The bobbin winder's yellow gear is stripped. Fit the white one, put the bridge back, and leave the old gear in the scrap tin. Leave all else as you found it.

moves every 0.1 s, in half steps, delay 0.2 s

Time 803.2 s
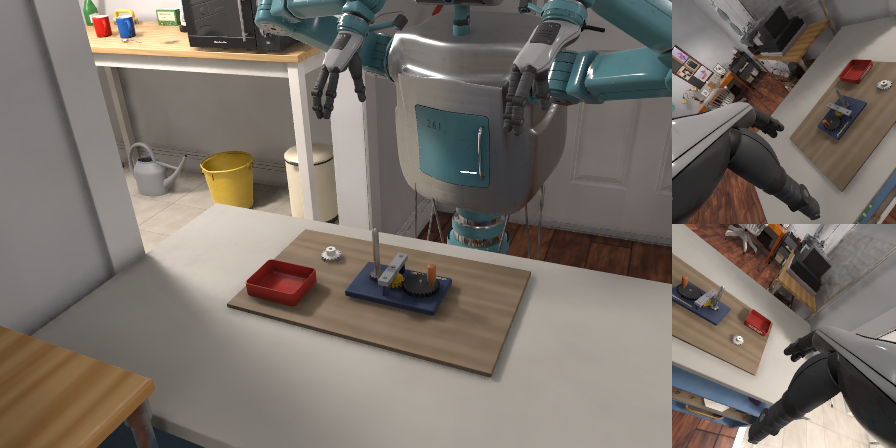C528 R497591546500600500435500424096t515488623i521606624m504606625e462555616 L570580479500600500565500576096t515512623i521394624m504394625e646572500

hold
B505500504
B518501512
B534503522
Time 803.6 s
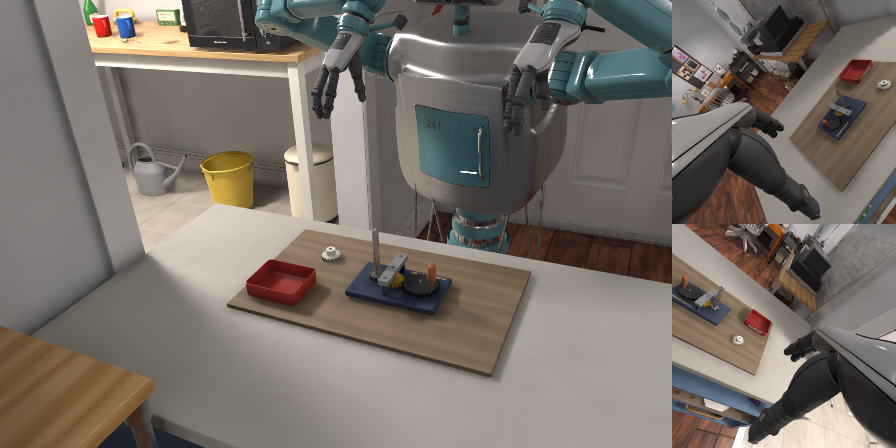C528 R497591545500600500435500424096t515488623i521606624m504606625e461555615 L570579479500600500564500576096t515512623i521394624m504394625e646572500

B544504529
B544504529
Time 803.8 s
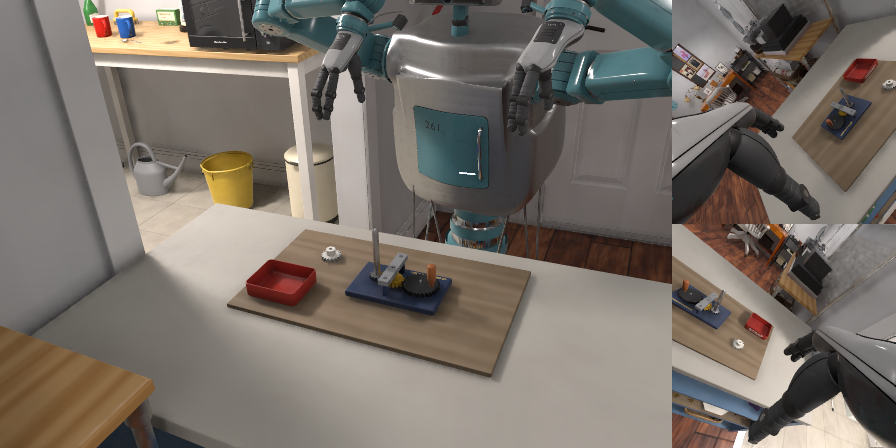C528 R495591537500600500438500422096t515488623i521606624m504606625e458555606 L571579474500600500562500578096t515512623i521394624m504394625e646572496

B535503523
B519501513
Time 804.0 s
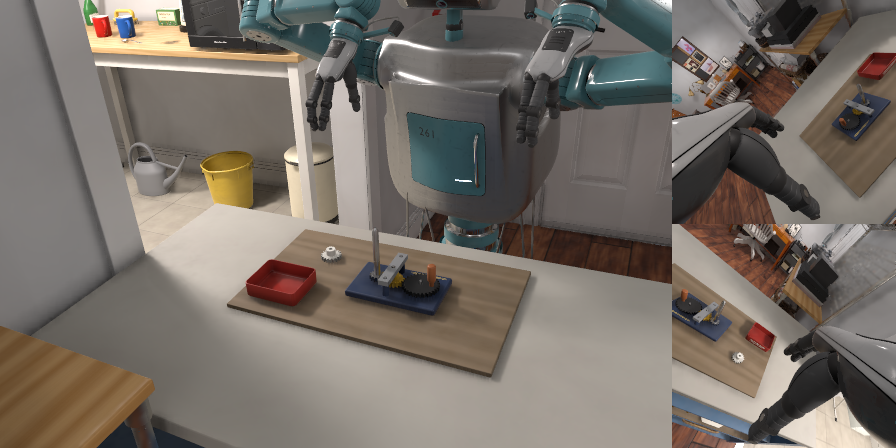C528 R493592524500600500441500419096t515488623i521606624m504606625e453555592 L572580463500600500558500581096t515512623i521394624m504394625e646572491

hold
hold
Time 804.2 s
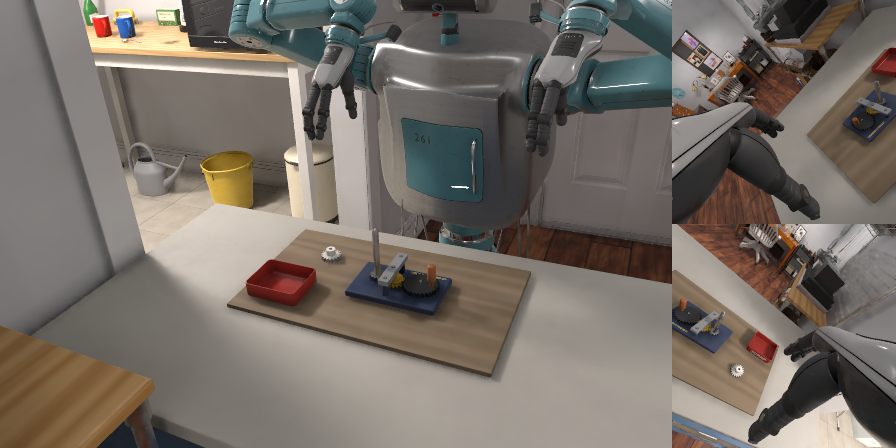C528 R493592517500600500443500418096t515488623i521606624m504606625e450555584 L572580459500600500556500583096t515512623i521394624m504394625e646572488

hold
hold
